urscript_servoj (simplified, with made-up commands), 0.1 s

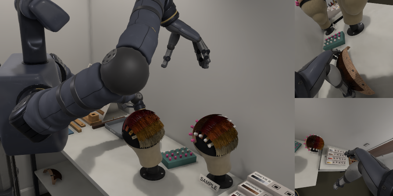R joints 130 40 -84 100 94 -97 60, 487 -148 618, 0 0 -100, 100 0 0, 96, tips 15 -12 123, 21 106 124, 4 106 125, -13 107 122, -28 104 102. L joints 30 48 -24 49 92 -75 -83, 504 464 42, -9 -4 -100, -52 85 1, 96, tips 15 24 116, 22 -120 116, 4 -117 119, -12 -112 119, -27 -108 100. Torso joints 755. Base. Camera 189 -1001 849, 20 91 -36, 98 -21 3
right: servoj([2.2720, 0.6928, -1.4678, 1.7409, 1.6374, -1.7011, 1.0559])
right: rq_move(0)
right: set_thumb([0.015, -0.012, 0.123])
right: set_index([0.021, 0.106, 0.124])
right: set_middle([0.004, 0.106, 0.125])
right: set_ring([-0.013, 0.107, 0.122])
right: set_little([-0.028, 0.104, 0.102])
left: servoj([0.5186, 0.8415, -0.4102, 0.8573, 1.6133, -1.3147, -1.4570])
left: rq_move(0)
left: set_thumb([0.015, 0.024, 0.116])
left: set_index([0.022, -0.120, 0.116])
left: set_middle([0.004, -0.117, 0.119])
left: set_ring([-0.012, -0.112, 0.119])
left: set_little([-0.027, -0.108, 0.100])
set_torso([0.755])
set_base([0.000, 0.000, 0.0000])

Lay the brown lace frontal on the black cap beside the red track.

left: set_thumb([0.013, 0.021, 0.117])
left: set_index([0.020, -0.105, 0.122])
left: set_middle([0.005, -0.112, 0.120])
left: set_ring([-0.013, -0.113, 0.119])
left: set_little([-0.028, -0.109, 0.098])
